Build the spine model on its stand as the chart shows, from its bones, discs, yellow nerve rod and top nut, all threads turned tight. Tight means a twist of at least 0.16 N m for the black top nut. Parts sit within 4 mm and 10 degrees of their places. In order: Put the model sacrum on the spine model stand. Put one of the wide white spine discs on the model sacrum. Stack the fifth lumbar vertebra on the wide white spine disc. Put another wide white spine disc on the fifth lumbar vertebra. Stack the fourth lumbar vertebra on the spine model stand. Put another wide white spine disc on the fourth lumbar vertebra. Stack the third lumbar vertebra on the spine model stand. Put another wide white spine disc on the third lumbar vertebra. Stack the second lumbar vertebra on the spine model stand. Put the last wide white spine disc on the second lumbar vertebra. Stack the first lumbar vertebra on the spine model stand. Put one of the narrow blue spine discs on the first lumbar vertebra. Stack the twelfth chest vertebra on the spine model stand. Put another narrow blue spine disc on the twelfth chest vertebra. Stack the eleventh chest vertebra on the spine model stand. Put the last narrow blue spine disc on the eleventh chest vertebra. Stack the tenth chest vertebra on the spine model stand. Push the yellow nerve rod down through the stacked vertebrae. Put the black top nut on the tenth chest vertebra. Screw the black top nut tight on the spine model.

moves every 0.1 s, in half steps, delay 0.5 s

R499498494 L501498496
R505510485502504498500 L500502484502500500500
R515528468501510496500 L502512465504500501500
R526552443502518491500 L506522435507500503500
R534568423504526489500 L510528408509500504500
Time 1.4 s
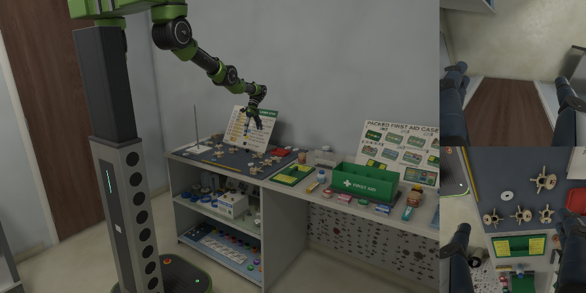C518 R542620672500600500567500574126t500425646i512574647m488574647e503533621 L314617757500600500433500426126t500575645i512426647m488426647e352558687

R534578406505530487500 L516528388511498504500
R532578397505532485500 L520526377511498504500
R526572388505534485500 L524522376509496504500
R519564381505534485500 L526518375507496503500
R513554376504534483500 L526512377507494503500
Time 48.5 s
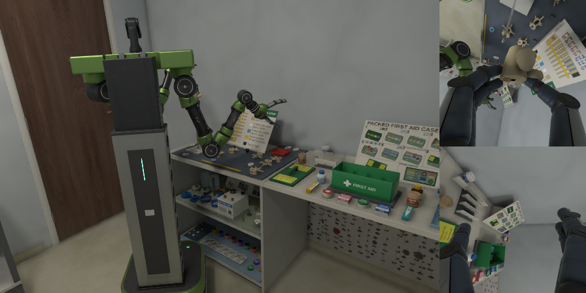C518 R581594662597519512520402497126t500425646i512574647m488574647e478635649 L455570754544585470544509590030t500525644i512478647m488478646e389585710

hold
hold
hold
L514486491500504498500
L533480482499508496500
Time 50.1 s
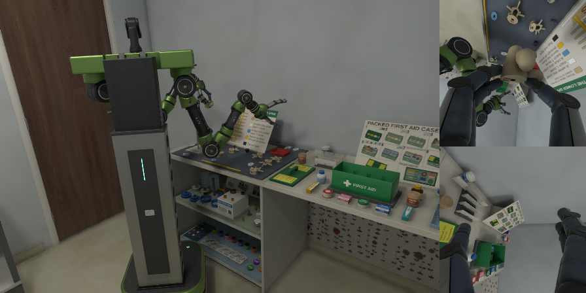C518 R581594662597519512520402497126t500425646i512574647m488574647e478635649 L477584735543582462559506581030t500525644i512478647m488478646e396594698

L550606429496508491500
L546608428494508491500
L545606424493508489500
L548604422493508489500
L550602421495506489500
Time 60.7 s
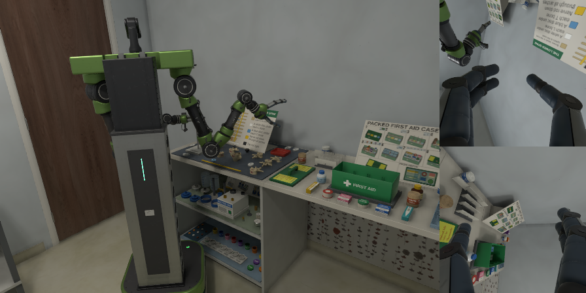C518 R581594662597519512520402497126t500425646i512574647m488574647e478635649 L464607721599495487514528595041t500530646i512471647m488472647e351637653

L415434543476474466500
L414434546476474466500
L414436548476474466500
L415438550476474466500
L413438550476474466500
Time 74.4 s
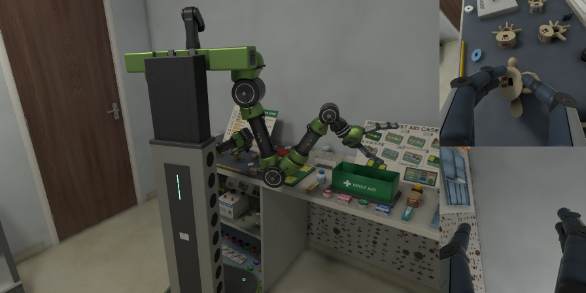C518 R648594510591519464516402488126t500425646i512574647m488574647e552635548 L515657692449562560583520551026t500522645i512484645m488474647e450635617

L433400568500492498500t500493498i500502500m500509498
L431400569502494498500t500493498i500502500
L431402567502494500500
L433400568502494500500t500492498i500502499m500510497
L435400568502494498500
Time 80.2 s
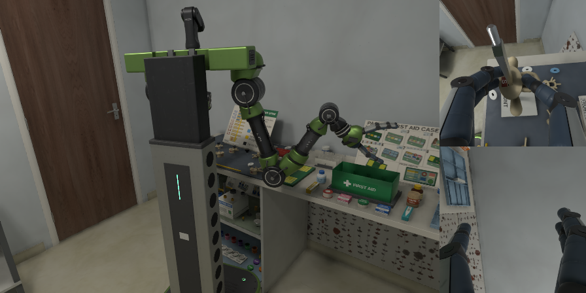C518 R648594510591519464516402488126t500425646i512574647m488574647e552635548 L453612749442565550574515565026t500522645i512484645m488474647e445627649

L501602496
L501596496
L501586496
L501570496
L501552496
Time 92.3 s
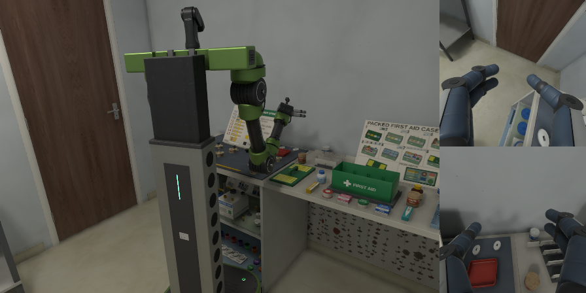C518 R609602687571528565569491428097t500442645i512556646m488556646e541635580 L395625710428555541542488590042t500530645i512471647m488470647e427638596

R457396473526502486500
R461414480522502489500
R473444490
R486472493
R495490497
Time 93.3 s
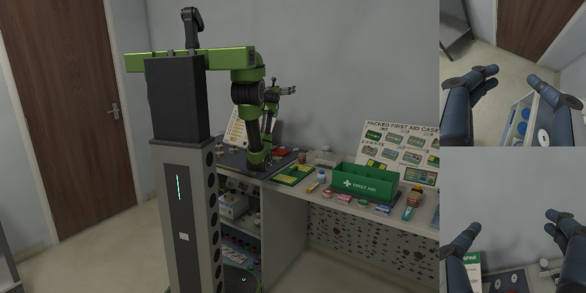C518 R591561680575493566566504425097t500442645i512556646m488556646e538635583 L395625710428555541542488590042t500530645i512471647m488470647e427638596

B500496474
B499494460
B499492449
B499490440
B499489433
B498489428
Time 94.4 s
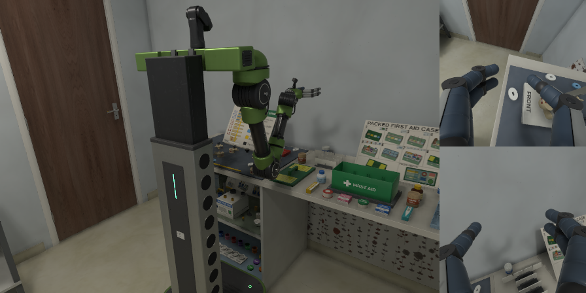C518 R620561643589493546546504411097t500442645i512556646m488556646e545635565 L437625721440555558563488577042t500530645i512471647m488470647e439638601

B499493460
B499496473
B500498487
hold
hold
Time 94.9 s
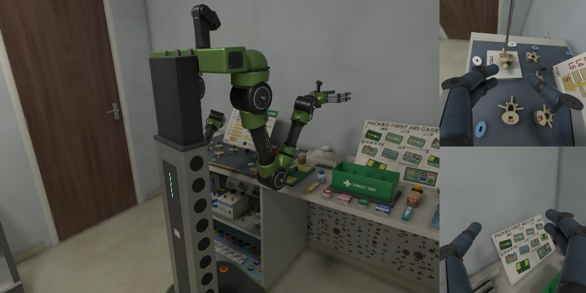C518 R638561601597493524524505403097t500442645i512556646m488556646e546635541 L479625720455555570579488560042t500530645i512471647m488470647e454638604

hold
hold
hold
Lt500501501i500499500m500499500
Lt500509503i500491502m500492502
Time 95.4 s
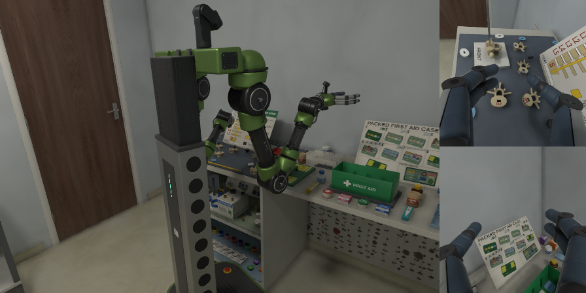C518 R642561585599493515515504401097t500442645i512556646m488556646e546635533 L494625717461555574584488553042t500530645i512471647m488470647e459638604

Lt500522504i500479503m500476503
Lt500537501i500464502m500468502
Lt500536498i500465499m500468499
Lt500524496i500477497m500477497
Lt500511497i500487497m500486497
hold
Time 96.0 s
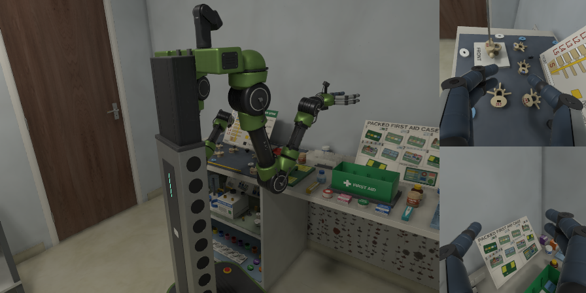C518 R642561585599493515515504401097t500442645i512556646m488556646e546635533 L494625717461555574584488553046t500532646i512469647m488469647e459638604

hold
L520502498500510500500t500495499i500505499m500504499
L544508494502522502500t500488500i500512500m500511500
L570514495503534503500
L589520495503540505500t500489500i500511500m500510500
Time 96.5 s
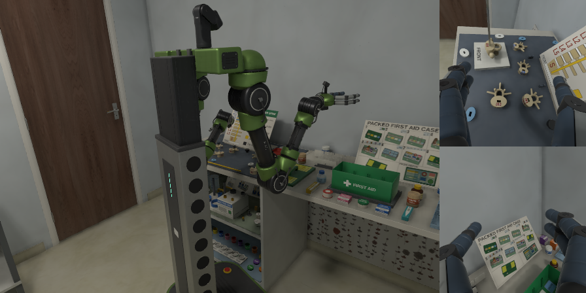C518 R642561585599493515515504401097t500442645i512556646m488556646e546635533 L494625717461555574584488553125t500573646i512431648m488431648e459638604

L602522496504546507500t500489499i500511499m500510499
L608524496504548507500t500489500i500511500m500510500
L612526496504548507500t500489500i500511500m500510500
L616526495504548507500t500488497i500512497m500511499
L621526490504548507500t500488494i500512494m500511496
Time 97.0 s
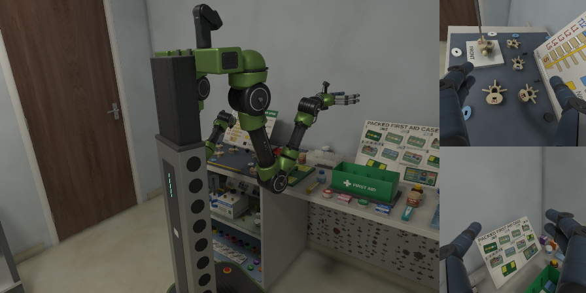C518 R642561585599493515515504401097t500442645i512556646m488556646e546635533 L500626717468554578589489544112t500565646i512436647m488436647e458638603

L624524485505550505500t500487488i500513488m500511491
L626522476505548505500t500487487i500513487m500514485
L624522468507548503500t500490490m500512488
L625520464507546503500t500499500i500499500m500501500
L625522462505546503500t500497498i500501499m500500501
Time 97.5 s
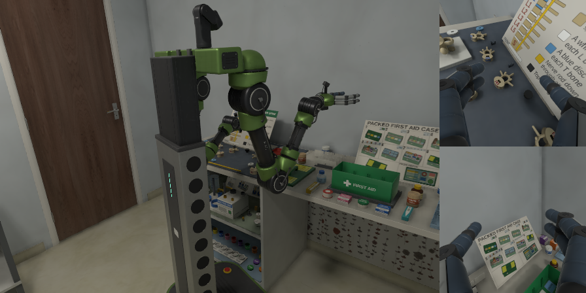C518 R642561585599493515515504401097t500442645i512556646m488556646e546635533 L520631717490551585598493516084t500551646i512450647m488449647e459638606

L626524466505544505500t500502500i500498500m500498500
L627528472506542507500t500499498i500501498m500502497
L627530482506540509500t500498498i500502499m500503497
L627532492507540511500t500495498i500504499m500504498
L626534505507538513500
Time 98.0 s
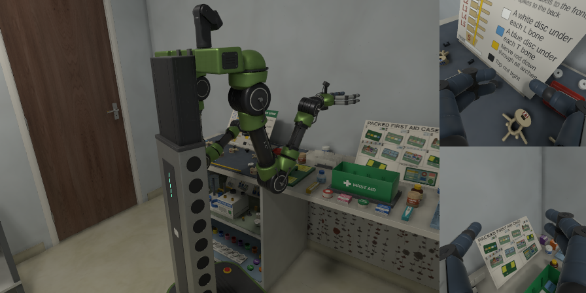C518 R642561585599493515515504401097t500442645i512556646m488556646e546635533 L547636712517548586598498482045t500532631i512470632m488469632e463639611

L627536517507536513500t500500499i500498500m500497500
L625534527507534513500t500502500i500500499m500500499
L623534536507534513500
L616534544507532513500
L607536548507530511500
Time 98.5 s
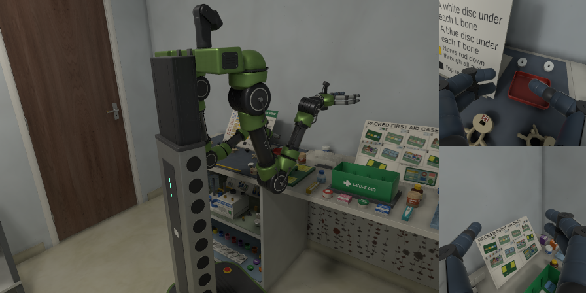C518 R642561585599493515515504401097t500442645i512556646m488556646e546635533 L574642706539546580589504454045t500531630i512469632m488469633e473638619

L584538545504522509500
L560538538503514505500
L532528524
hold
hold
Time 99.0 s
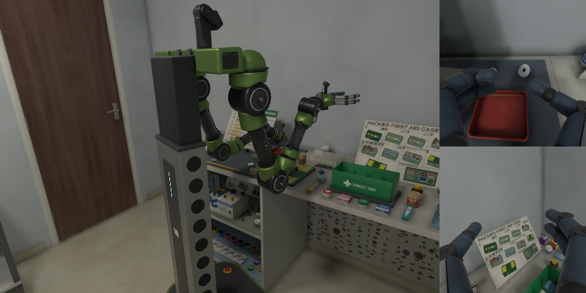C518 R642561585599493515515504401097t500442645i512556646m488556646e546635533 L604651712555546570572516433042t500530629i512471631m488470631e492633633

hold
hold
hold
L506516509
L514534515500498500500
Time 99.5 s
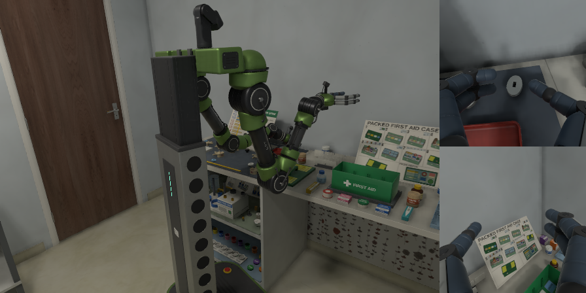C518 R642561585599493515515504401097t500442645i512556646m488556646e546635533 L616658719560547565564521426042t500530629i512471631m488470631e503626642

L521548522
L522552524
L519548520
L512540516
L508528510
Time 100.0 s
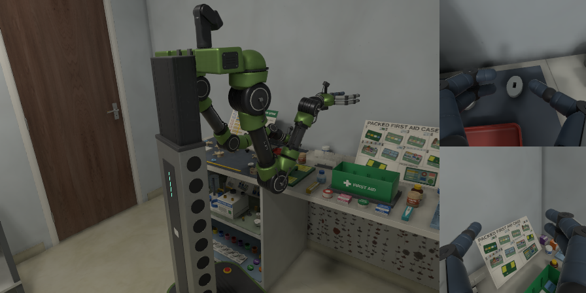C518 R642561585599493515515504401097t500442645i512556646m488556646e546635533 L617659719560547565564521426042t500530629i512471631m488470631e504625643

L504518507
L503508503
hold
hold
hold
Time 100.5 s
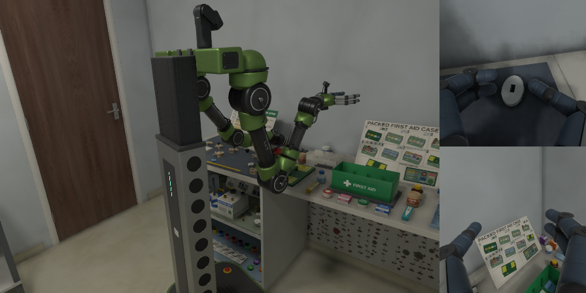C518 R642561585599493515515504401097t500442645i512556646m488556646e546635533 L621670724559547566565521427042t500530629i512471631m488470631e510620648

Lt500496501i500504500m500505500
Lt500492501i500507500m500508500
L498502500t500498499i500502499m500502499
Lt500495498i500504499m500504499
Lt500494497i500505498m500505498
Lt500493498
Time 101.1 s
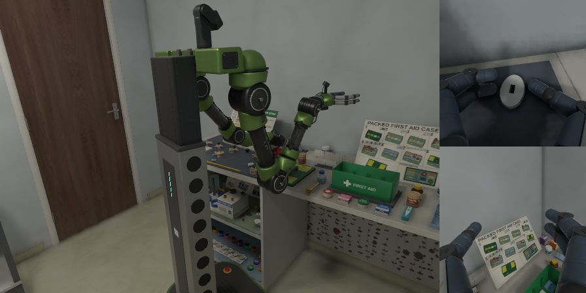C518 R642561585599493515515504401097t500442645i512556646m488556646e546635533 L622671725559547566565520427042t500530629i512471631m488470631e512618650

hold
Li500502500m500505499
Li500502500m500506499
hold
Lt500496499
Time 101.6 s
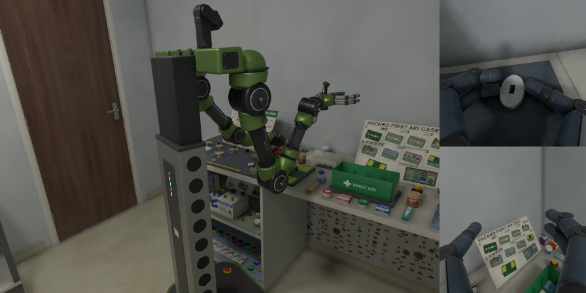C518 R642561585599493515515504401097t500442645i512556646m488556646e546635533 L622672725559547566565521427030t500524628i512477630m488476630e512617650

hold
hold
hold
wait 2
L500490498
L500478498
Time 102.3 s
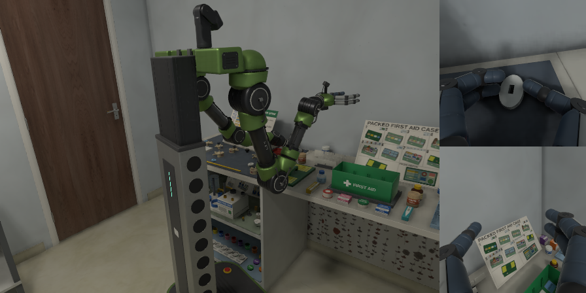C518 R642561585599493515515504401097t500442645i512556646m488556646e546635533 L622672725559547566565521427026t500522628i512482629m488476631e512617650

L498452498498500498500
L493428497t500498500i500499501m500505498
L478406495495498495500t500499500
L463394490492496492500
L445390484492494490500t500498499
L434392478490494490500t500497499
L424396470490494492500t500496499
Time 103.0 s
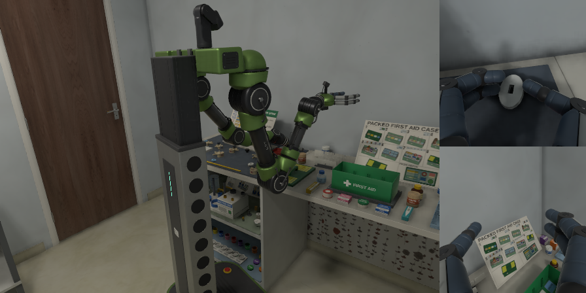C518 R642561586599493515515504401097t500442645i512556646m488556646e546635533 L622667725559547565565520427026t500522628i512482629m488476631e511618649

L415398466492492493500t500496498i500501499m500505498
L410400463496488499500t500495498m500506498
L405402462498484502500i500502499
L402406466501476506500t500495498i500501500
L399410471504470507500i500501500m500507498
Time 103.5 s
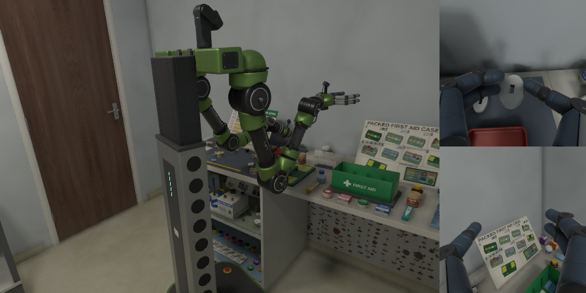C518 R642561585599493515515504401097t500442645i512556646m488556646e546635533 L613646722560548564568512428027t500523629i512481630m488477631e503625644

L399412477505464511500
L396414484507458511500
L398418494508454508500
L400424500508450507500
L401428506507450505500
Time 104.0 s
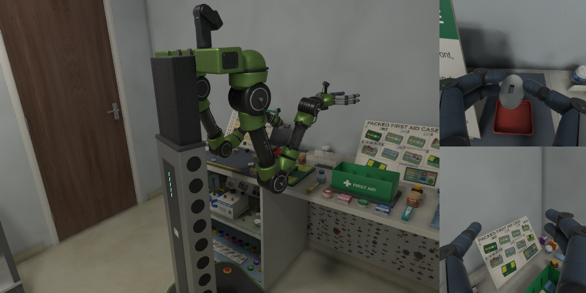C518 R642561585599493515515504401097t500442645i512556646m488556646e546635533 L594626715553550569575511435025t500522629i512482629m488476631e492632637

L401432508507450503500
L400436510508450498500
L396438513505450497500
L392444520505450497500
L385448526503450497500
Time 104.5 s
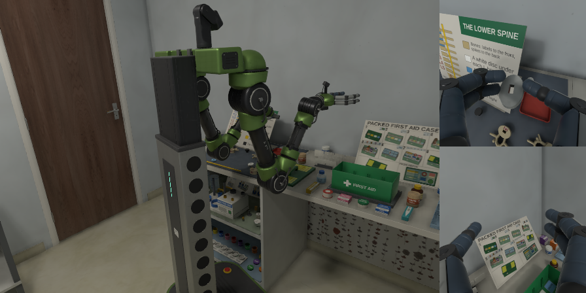C518 R642561585599493515515504401097t500442645i512556646m488556646e546635533 L574611714529549582589517458025t500522629i512483629m488476631e489634633

L381456535502452498500
L378464541500456498500
L376472550498460500500
L377478556498462502500
L378482560497466505500
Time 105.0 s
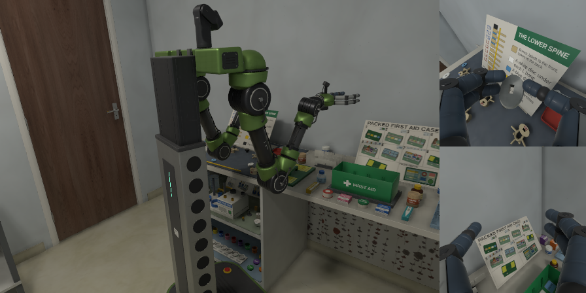C518 R642561585599493515515504401097t500442645i512556646m488556646e546635533 L550597717496545589598517495025t500522629i512483629m488476631e490633633

L378484560497468505500
L376484560497468503500t500496498
L376482558497468503500
L375482555497468503500t500497499i500499501m500506498
L374480551497466503500
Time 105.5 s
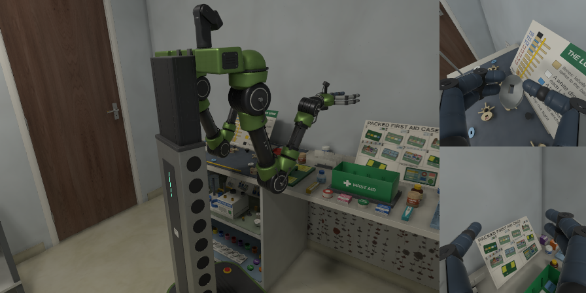C518 R642561585599493515515504401097t500442645i512556646m488556646e546635533 L524590727471546584596517524025t500522629i512483629m488476631e490632639

L373478545498464502500t500499500i500498501m500505499
L372476541498464502500t500498499
L371476535500462502500
L369476529500460500500
L366480524502460500500t500497499m500505498
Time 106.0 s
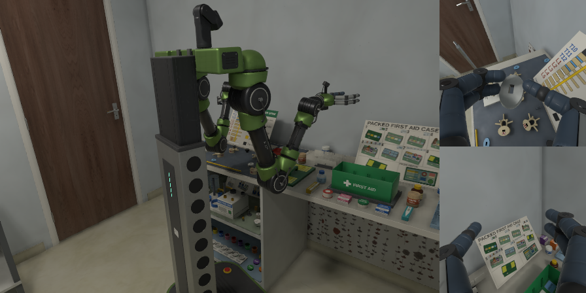C518 R642561585599493515515504401097t500442645i512556646m488556646e546635533 L501588739453547575588520543025t500522629i512483629m488476631e486629649

L369484517502460500500t500496499i500501500
L386496511502466502500t500497499
L411506505502472502500
L443514500500482502500
L469514497i500499500m500504498
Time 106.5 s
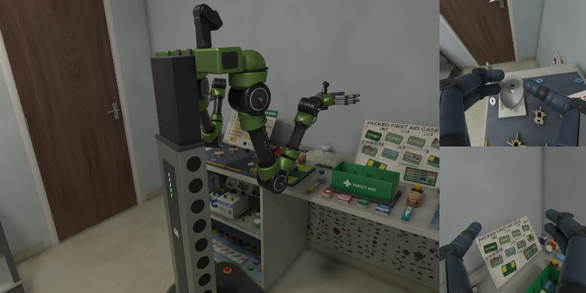C518 R642561586599493515515504401097t500442645i512556646m488556646e546635533 L471583748433548557572521566027t500523629i512481630m488477631e481625659

L487510497
L495504497500498500500
hold
hold
hold
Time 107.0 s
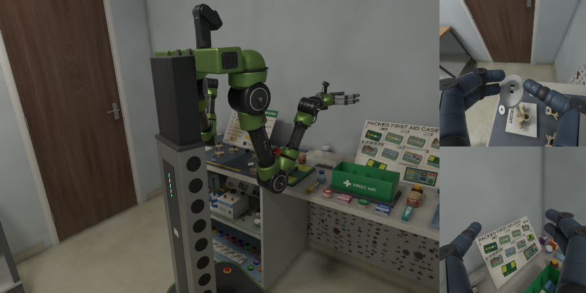C518 R642561586599493515515504401097t500442645i512556646m488556646e546635533 L451584750423547542556521580026t500523629i512482630m488477631e475624664

hold
L501496494
hold
hold
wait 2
L500500498
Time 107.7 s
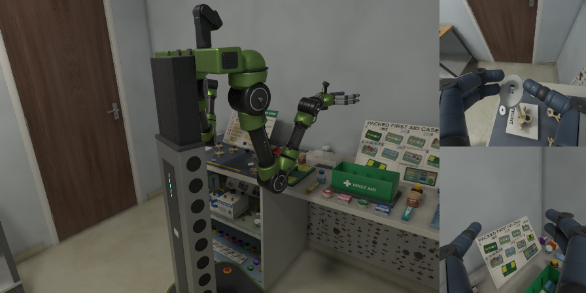C518 R642561586599493515515504401097t500442645i512556646m488556646e546635533 L450585750422547541555521581027t500523629i512481630m488476631e474624663

L500504498500504500500
L500506498500506500500
L499506496
L499506496
L499508496
L500512498
L500512498
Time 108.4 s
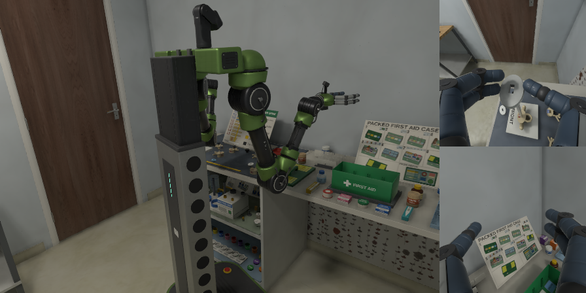C518 R642561586599493515515504401097t500442645i512556646m488556646e546635533 L450585750422547542556521580027t500523629i512481630m488476631e474624663

L500512498
L499512496
L499512496
L499512496
L500512498
